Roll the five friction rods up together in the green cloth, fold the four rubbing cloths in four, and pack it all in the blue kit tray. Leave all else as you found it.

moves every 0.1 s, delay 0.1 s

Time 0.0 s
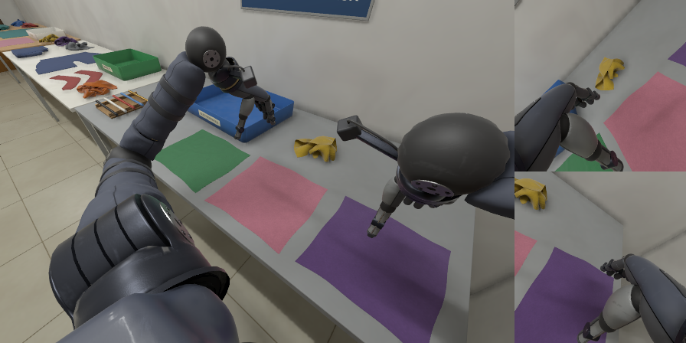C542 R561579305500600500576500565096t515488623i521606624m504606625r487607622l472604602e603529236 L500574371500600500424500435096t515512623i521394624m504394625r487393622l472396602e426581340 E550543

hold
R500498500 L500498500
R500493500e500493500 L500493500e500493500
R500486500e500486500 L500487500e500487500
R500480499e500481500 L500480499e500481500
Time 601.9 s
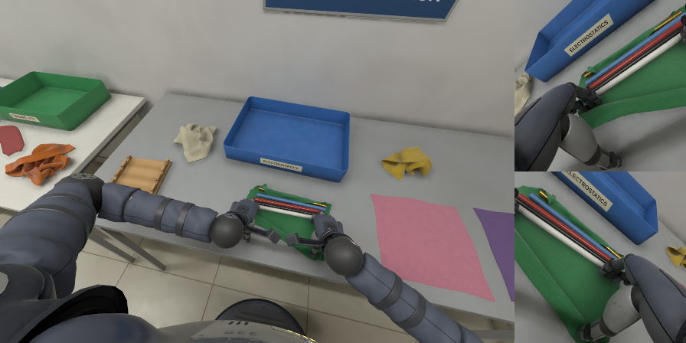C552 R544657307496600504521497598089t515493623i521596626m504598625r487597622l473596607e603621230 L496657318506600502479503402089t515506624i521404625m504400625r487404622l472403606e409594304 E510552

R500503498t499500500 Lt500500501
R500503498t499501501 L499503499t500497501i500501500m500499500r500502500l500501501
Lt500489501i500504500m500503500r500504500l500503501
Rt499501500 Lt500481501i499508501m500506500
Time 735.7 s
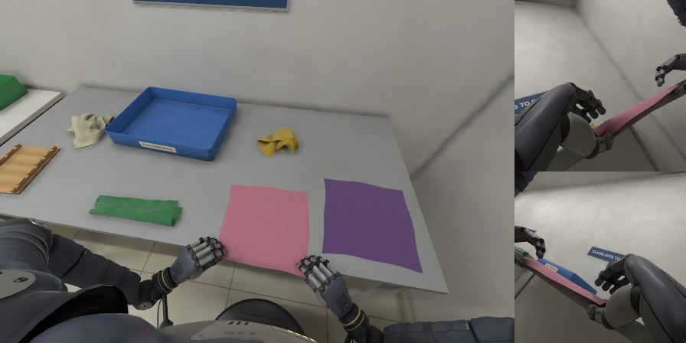C552 R533660284440538571475407529030t515526624i521571625m504571625r488570622l472572609e619604245 L473660294580538547467593481031t515475623i521430625m504428625r488432622l472429609e389598281 E510552

Rt500506499i500496500m500497500r500497500l500497500 L499498498t500501501m500502500
R500499499t500503500m500494499r500496500l500496500 L498498497t500497500i500504500m500504500r500503500l500503500
R501499498i500496500m500495500 L498498496t500497500i500504500m500504500
R501498498t500502500i500496500m500495500r500496500l500496500 L499498496t500496500i500504500m500504500r500504500l500504500
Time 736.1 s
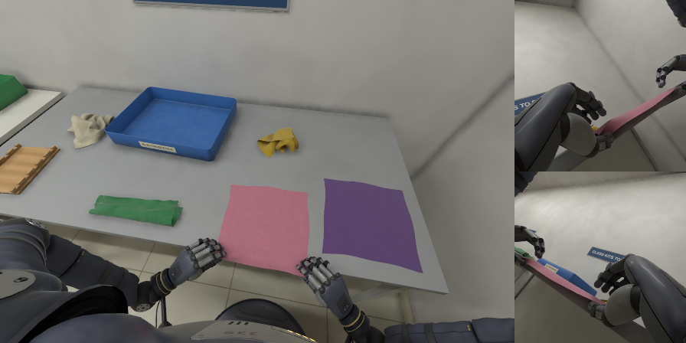C552 R533659283440538571475407529022t515529624i521567625m504566625r488565622l472567609e619604244 L473659292580538547467593481026t515474624i521433625m504431625r488434622l472432609e388597280 E510552

Rt500502500i500496500 L499498497t500497500i500504500m500504500
Rt500503500i500496500m500496500r500497500 L499498497t500497500i500504500m500504500r500503500l500503500
R501499499t500501500i501500500m500499500r500496500l500496500 L499499498t500497500i500503500m500504500
Rt500506498i500498499m500498499r500496500l500496500 L499500498t500499500i500501500m500499500r500504500l500503500
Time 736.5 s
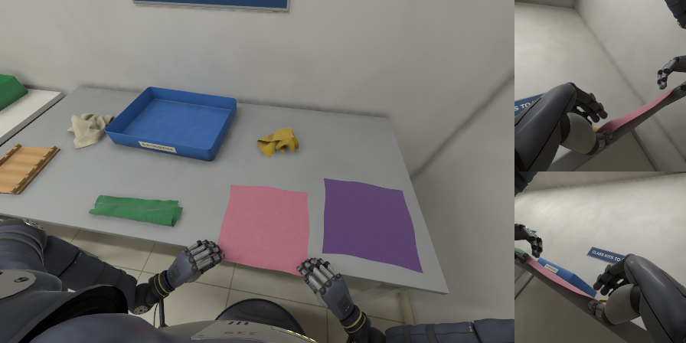C552 R533659282440538571475407529016t515532624i521563625m504562625r488561622l472564609e619603244 L472659291580538547467593481018t515470624i521438625m504436625r488438622l472436609e387597280 E510552

R501500498t500499500i500501500m500499500 L499501499t500494499i500504499m500501500r500504500l500504500
Rt500504499i500497500m500498500r500498500l500498500 L499501499t500499500i500501500m500500501
Rt501509497i500494499m500497499 Lt500494498i500503499m500502499
Rt501514496i500492498m500496499 Lt500500501i500500501m500503500r500498500l501498500
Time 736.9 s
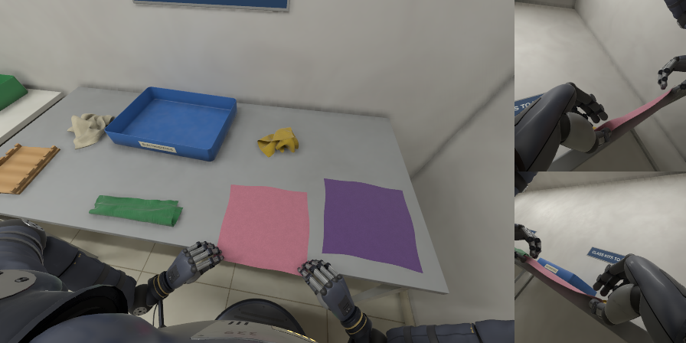C552 R533659282440538571475407529008t516537622i521560625m504560625r488558622l472560609e619603244 L472659291580538547467593481013t515466623i521440625m504437625r488442622l472440609e387597279 E510552

Rt499498502i500498501m500496501r500499500l500499500 Lt500499500i500501500m500501500r500501500l501501500
Rt499494503r500494500l500495500 Lt500494499i500503499m500502500r500502500l500502500
Rt499496503i500499501m500496501l500495500 Lt500497500i500505500m500505500r500505500l500505500
Rt500502501i500495500m500494500r500494500l501494500 Li500503501r500505500l500505500
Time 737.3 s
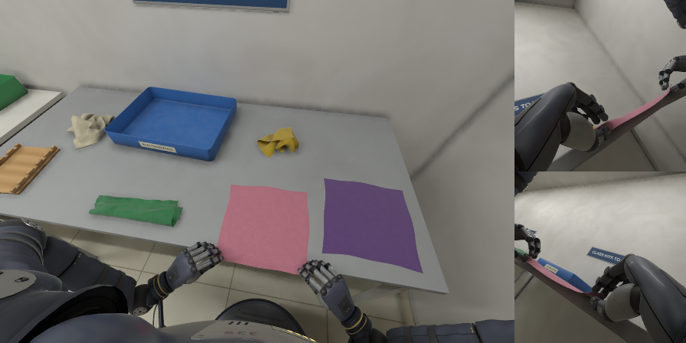C552 R533659282440538571475407529005t515537624i521557625m504555626r487553622l472556609e619603244 L472659291580538547467593481005t515462623i521443625m504440625r488443622l472441609e387597279 E510552

Ri500495500m500494500r500494500l501494500 Lt500500501i500503500m500505500r500505500l500505500
Rt500505500i500495500m500494499l500494500 Lt500498501i500505500m500505500r500505500l500505500
Rt500505500i500494499m500495499 Lt500497500i500505500m500505500r500505500l500505500
Rt500507499i500494498 Lt500496500i500505500m500505500r500505500l500505500
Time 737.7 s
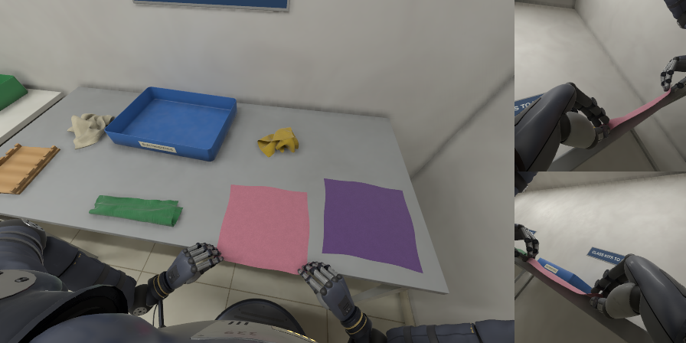C552 R533659282440538571475407529000t515538625i521553626m503550626r487548622l472549609e619603244 L472659291580538547467593481000t515461624i521448626m504447625r488450622l472448609e387597279 E510552

Ri499496499m501497499 Lt500495500i500506499m500505500
Rt501513496i499493498m501495498 Lt500495500m500505500
Rt502519493i499490496m501493496 Lt500493500
Rt502522491i499488495m501492496 Lt500493499i500502500m500502499
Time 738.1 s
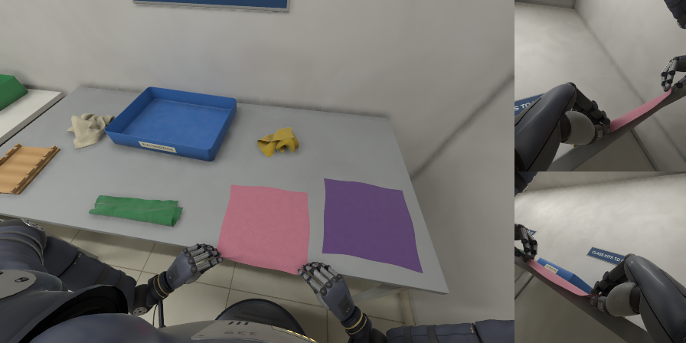C552 R533659282440538571475407529000t515539625i521552626m504550627r487547622l472548609e619603244 L472659291580538547467593481000t515461626i521450625m504449627r488453622l472451609e387597279 E510552

Lt501488495i499506498m501505497
Rt502521492 Lt502480493i498511496m501509496
Lt502477492i498512495
Li499512495
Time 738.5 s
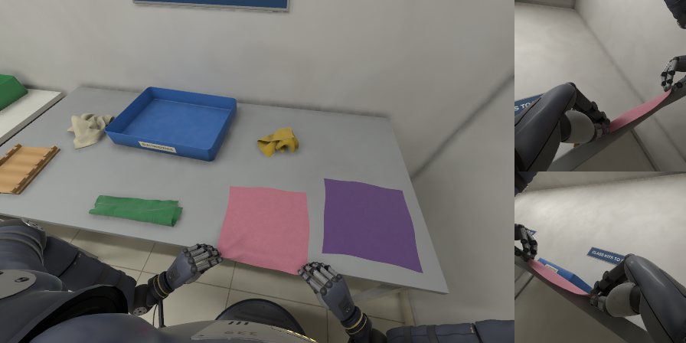C552 R533659282440538571475407529000t515540625i522551626m504550627r487547622l472548609e619603244 L472659291580538547467593481000t514459626i520451625m504450627r488453622l472451609e387597279 E510552

hold
hold
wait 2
L498500500t502479492i497510495r500499500l500499500
L497501499t502485494i498507497m501506496l500498500
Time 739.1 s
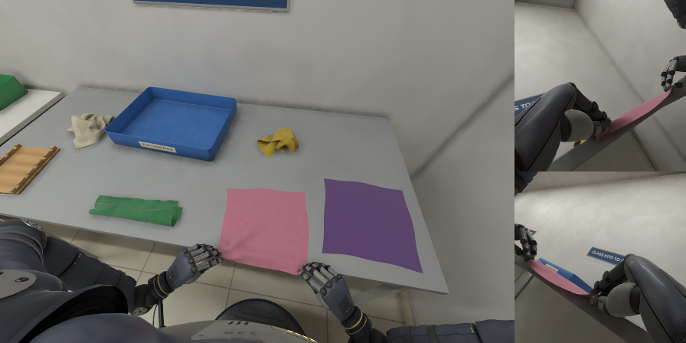C552 R533659282440538571475407529000t515540625i522551626m504550627r487547622l472548609e619603244 L472659291580538547467593481000t515458626i523451625m504449627r488453622l472451609e387597279 E510552

L497502498t501500498i499496500m500496498r500490500l499490501
L497502498500500499500t500500499i500498500m500500498r500495500l500495500
L497502498t500510499i500490501m500491499r500492500l500491500
L498503498t500506500i500497500m500495500r500497500l501497499
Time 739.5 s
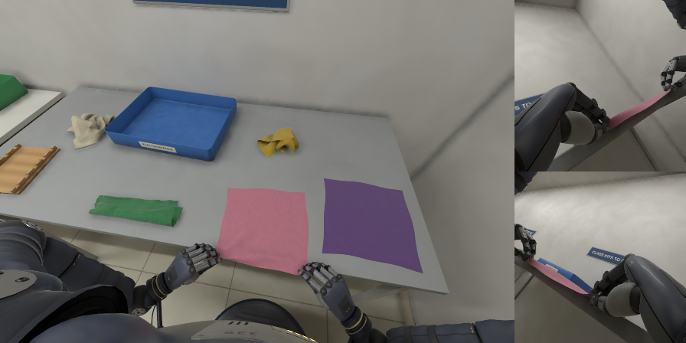C552 R533659282440538571475407529000t515540625i522551626m504550627r487547622l472548609e619603244 L470660290580537547468593481000t515459625i521447626m504447625r488447622l472444609e387598279 E510552

L498503498t500512500i500490500m500489500r500489500l501493500
L498502498t500503500i499497499m500497500r500495500l500496500
L498502498t500509500i499490500m500491500r500491500l499489500
L498503498t500502500i500497500m500498500r500497500l500495500
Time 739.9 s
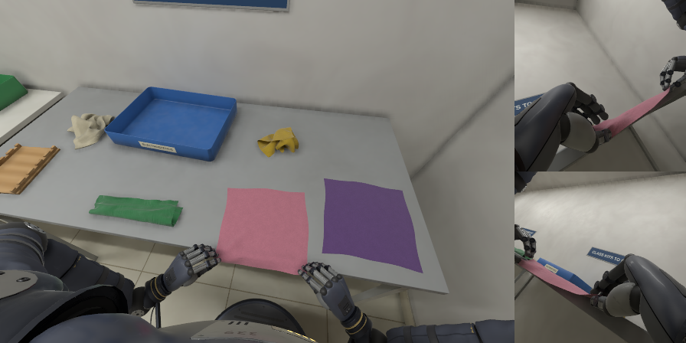C552 R533659282440538571475407529000t515540625i522551626m504550627r487547622l472548609e619603244 L469661289580537547468593481015t515468624i521439625m504438625r488438622l472437609e387598278 E510552

L498503499t500510500i500490500m500491500r500490500l500490500
L499503500t500503500i500498500m500498500r500497500l501498500
L499504500t500510500i500491500m500491500r500490500l500491500
L499504500t500502500i500498500m500498500r500498500l500498500
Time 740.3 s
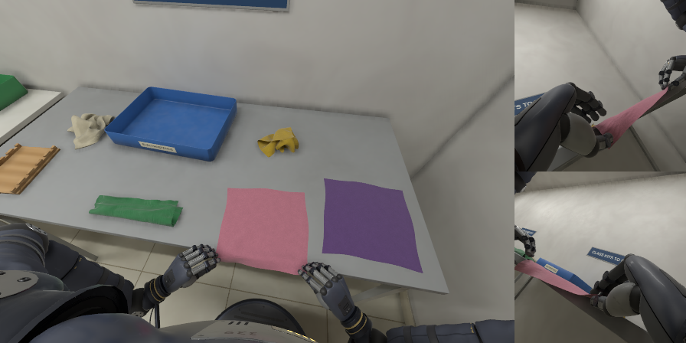C552 R533659282440538571475407529000t515540625i522551626m504550627r487547622l472548609e619603244 L469662289580537547468593481030t515476624i521431626m504431625r488430622l472428609e388599278 E510552

L499503501t500510500i500490500m500490500r500491500l500491500
L499503501t500502500i500498500m500498500r500498500l500498500
L499504501t500509500i500491500m500491500r500491500l501494500
L500504501t500502500i500498500m500498500r500498500l500498500
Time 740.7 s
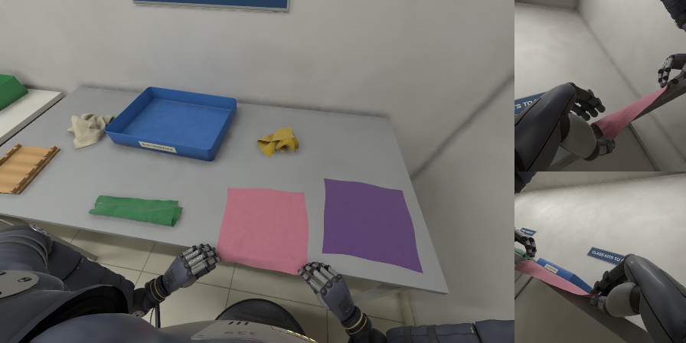C552 R533659282440538571475407529000t515540625i522551626m504550627r487547622l472548609e619603244 L468664289580537547468593481045t515483625i521423626m504423626r488423622l472421610e389600278 E510552

L500503502t500508500i500493500m500493500r500493500l500492500
L500503502
hold
hold
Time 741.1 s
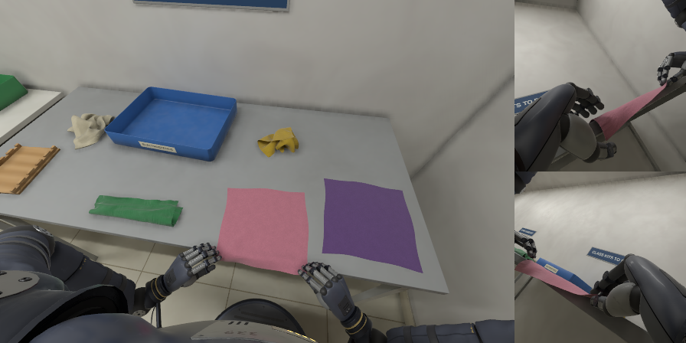C552 R533659282440538571475407529000t515540625i522551626m504550627r487547622l472548609e619603244 L468665290580537547468593481060t514491625i521416626m504416626r488415622l472413610e390601278 E510552

hold
hold
L502500505i500499500m500499500r500499500l500499500
L505501510500500501500t501501500i500498500m500498500r500498500
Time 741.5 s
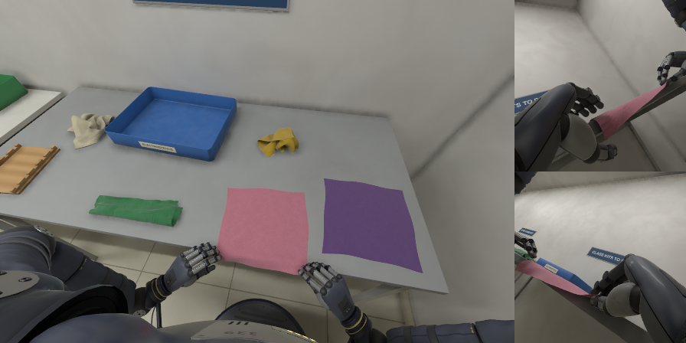C552 R533659282440538571475407529000t515540625i522551626m504550627r487547622l472548609e619603244 L468665291580537547468593481062t514492625i521415626m504415626r488415622l472412610e390601279 E510552

L506501512
L506500512
L507500510
L508499507
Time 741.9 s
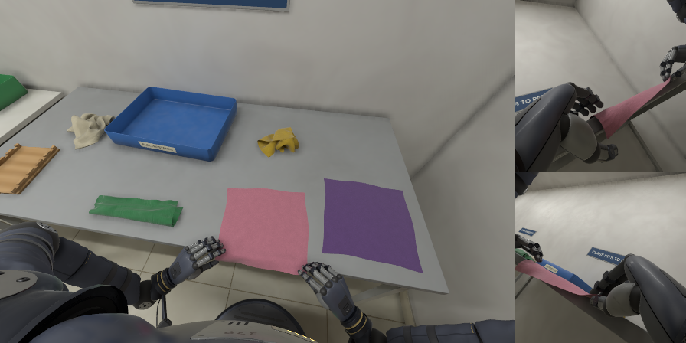C552 R533659282440538571475407529000t515540625i522551626m504550627r487547622l472548609e619603244 L471666296580538547467593481064t515493625i521414626m504413626r487413622l472411609e391601280 E510552

L508498506
L507498505t500498500i500502500m500502500r500502500l500502500
L505496502t500496500i500500499m501501500
L502494500t500498500i500501500m500503500r500503500e499496504
